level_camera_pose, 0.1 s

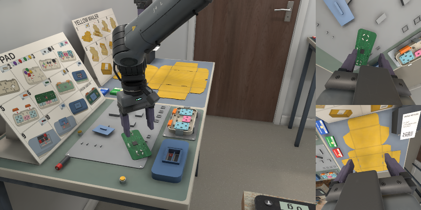R -59 213 1282, 0 100 0, 24 0 97, 94. L -56 421 684, 6 100 3, 90 -6 44, 65. Base. Camera 470, 0 45 89, 100 0 0
R485553571500600500524500597094 L486605421506600503590494544065 B500500500

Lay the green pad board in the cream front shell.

L483606417507600502593493536065
